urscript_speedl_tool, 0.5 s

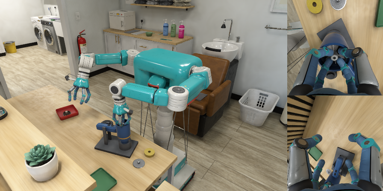R -369 556 968, -24 89 -38, 75 42 52, 77, tips 0 -45 123, 46 0 123, 0 46 123, -45 0 123. L -120 647 871, 4 100 -4, -8 -4 -100, 22, tips 0 18 123, 14 0 121, 0 -17 122, -14 0 121. Base. Camera 819, -1 48 88, 100 1 0

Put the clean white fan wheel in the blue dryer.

speedl(in_tool([0.000, 0.000, 0.000, 0.00, 0.00, 0.00]), a=5) # right
rq_move(98) # right
set_thumb([0.000, 0.000, 0.000]) # right
set_index([0.000, 0.000, 0.000]) # right
set_middle([0.000, 0.000, 0.000]) # right
set_ring([0.000, 0.000, 0.000]) # right
speedl(in_tool([-0.003, 0.000, -0.028, 0.00, 0.00, 0.00]), a=5) # left
rq_move(203) # left
set_thumb([0.000, 0.000, 0.000]) # left
set_index([-0.005, 0.000, -0.001]) # left
set_middle([0.000, 0.009, 0.000]) # left
set_ring([0.008, 0.000, 0.000]) # left
set_base([0.000, 0.000, 0.000])
